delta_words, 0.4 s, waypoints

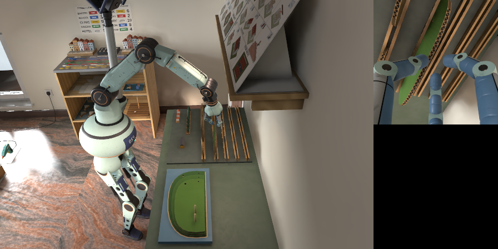R 112 918 1322, 16 97 20, 99 -15 -6, 25, tips 0 -20 147, 17 10 146, -18 10 146. Base. Camera 1909, -3 57 82, 100 6 0

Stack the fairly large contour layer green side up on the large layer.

R left 3 down 30 away 1 tipleft 1t500500500i500500500m500500500 B500500500
